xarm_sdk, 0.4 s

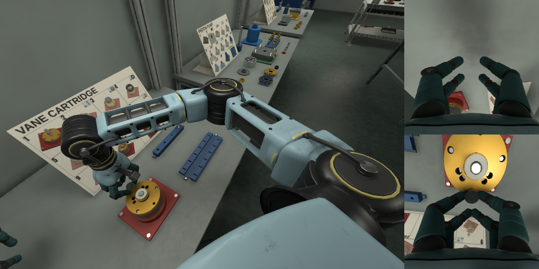R 409 30 116, -1 0 -100, -54 84 0, 19, tips 18 -17 131, 19 18 131, -19 5 130, -19 -6 130. L 392 310 125, 0 0 -100, 98 20 0, 27, tips 19 22 131, 19 -22 131, -19 -22 131, -19 22 131. Base. Camera 117 -42 574, 53 -38 -76, -58 -81 0
right.set_servo_cartesian([409.5, 30.3, 116.1, 179.9, -0.3, -147.6])
right.set_gripper_position(142)
right.move_thumb(18.0, -17.0, 131.0)
right.move_index(18.6, 17.9, 130.5)
right.move_middle(-18.6, 5.2, 129.6)
right.move_ring(-18.6, -5.8, 129.7)
left.set_servo_cartesian([391.9, 310.3, 124.9, -179.9, 0.1, 101.3])
left.set_gripper_position(207)
left.move_thumb(18.6, 21.6, 131.4)
left.move_index(18.6, -21.8, 130.9)
left.move_middle(-18.6, -21.6, 131.4)
left.move_ring(-18.6, 22.0, 131.2)
base.move(0.0, 0.0, 0.0)

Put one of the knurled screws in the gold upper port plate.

right.set_servo_cartesian([410.9, 20.6, 115.5, 180.1, -0.4, -175.4])
right.set_gripper_position(29)
right.move_thumb(18.4, -6.0, 127.1)
right.move_index(18.6, 2.0, 124.9)
right.move_middle(-18.6, -7.6, 122.7)
right.move_ring(-18.6, 7.1, 122.7)
left.set_servo_cartesian([391.9, 310.1, 125.1, -180.0, 0.0, 101.3])
left.set_gripper_position(208)
left.move_thumb(18.6, 21.7, 131.4)
left.move_index(18.6, -22.0, 131.3)
left.move_middle(-18.6, -21.5, 131.4)
left.move_ring(-18.6, 22.1, 131.2)
